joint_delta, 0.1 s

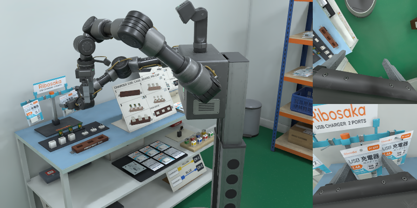R joints 82 12 -124 47 -55 -59 -10, 788 -398 968, 67 -71 -24, -70 -70 11, 93. L joints 136 18 -124 89 -75 44 153, 545 204 1232, 0 0 -100, 0 100 0, 110. Torso joints 782. Base. Camera 312 1495 1703, -3 -93 -38, -100 4 -2

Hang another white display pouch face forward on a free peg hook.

R501498500485504511488494 B500500500
